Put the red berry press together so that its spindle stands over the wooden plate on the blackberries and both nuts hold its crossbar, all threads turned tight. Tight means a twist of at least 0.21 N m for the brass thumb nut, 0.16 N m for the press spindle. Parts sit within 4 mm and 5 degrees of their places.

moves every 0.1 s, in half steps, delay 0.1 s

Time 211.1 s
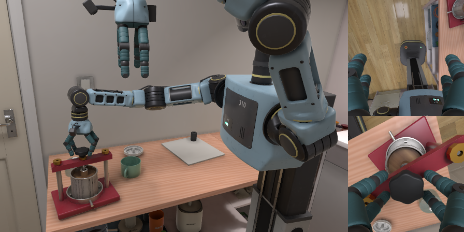C519 R413616472500600500401500488052t518466631i519534631m481534631r481466631e482568506 L476520384501600500476500597112t519566631i519434631m481434631r481566631e544494365

R502498501500360500500
R502498501502358501500
R504500499502358501500
R504498499500358500500e498488499
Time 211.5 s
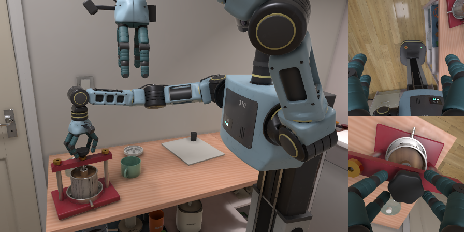C519 R413616472500600500441500419052t518466631i519534631m481534631r481466631e482567506 L476519384501600500476500597112t519566631i519434631m481434631r481566631e544494366

R504498499500366500500
R504498501500404500500
hold
R502498499500482500500
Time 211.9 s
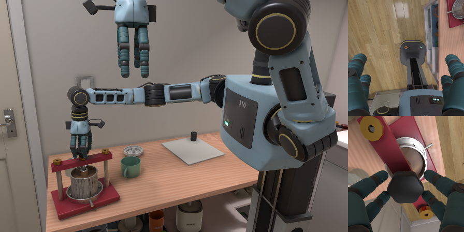C519 R413616472500600500513500401052t518466631i519534631m481534631r481466631e482566507 L476519384501600500476500597112t519566631i519434631m481434631r481566631e544494366

R502498499
hold
hold
R504498499500504500500t500511501i500489500m500490500r500511501
